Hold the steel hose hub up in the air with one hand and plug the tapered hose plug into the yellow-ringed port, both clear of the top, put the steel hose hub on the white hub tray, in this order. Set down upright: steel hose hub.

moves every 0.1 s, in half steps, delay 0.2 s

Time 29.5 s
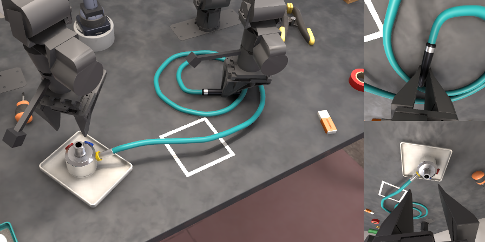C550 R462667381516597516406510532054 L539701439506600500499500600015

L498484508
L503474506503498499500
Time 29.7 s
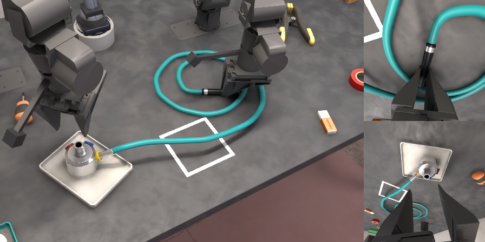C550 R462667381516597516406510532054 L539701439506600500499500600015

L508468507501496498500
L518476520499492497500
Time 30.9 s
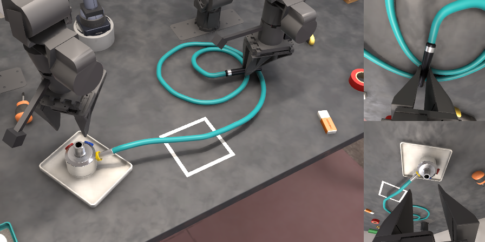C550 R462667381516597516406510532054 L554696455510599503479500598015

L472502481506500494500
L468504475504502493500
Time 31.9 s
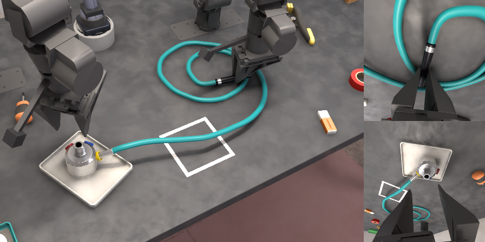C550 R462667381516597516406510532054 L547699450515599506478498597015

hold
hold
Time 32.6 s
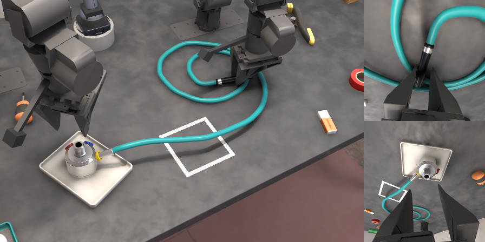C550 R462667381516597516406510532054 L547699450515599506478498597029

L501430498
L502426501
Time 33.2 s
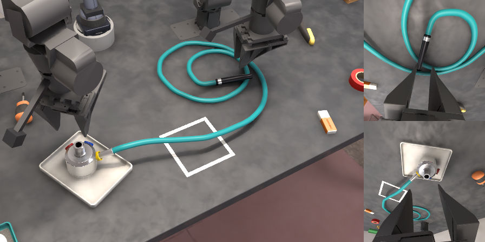C550 R462667381516597516406510532054 L547684450515599506478498597029

hold
hold
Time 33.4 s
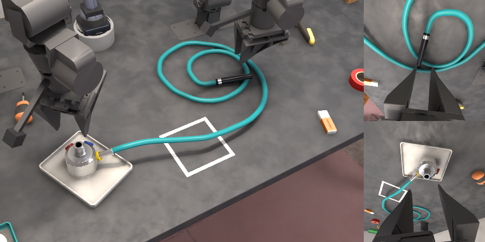C550 R462667381516597516406510532054 L547682451515599506477497597029

hold
hold
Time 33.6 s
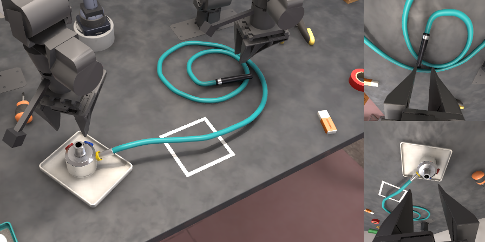C550 R462667381516597516406510532054 L547682450515599506478497597029

hold
hold
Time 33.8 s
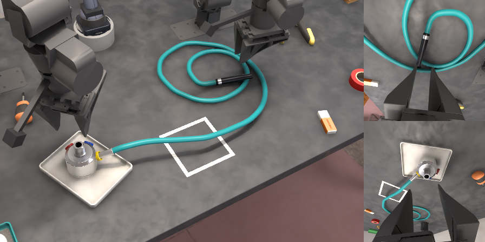C550 R462667381516597516406510532054 L547682450515599506478497597029

hold
hold
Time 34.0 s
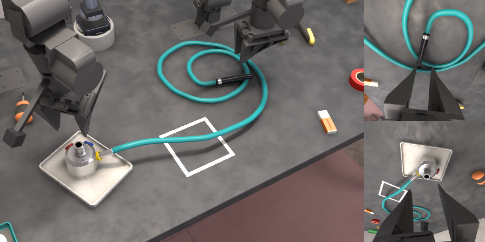C550 R462667381516597516406510532054 L547682450515599506478497597029

hold
hold
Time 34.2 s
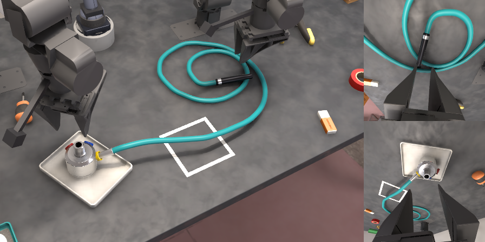C550 R462667381516597516406510532054 L547682450515599506478497597029

done
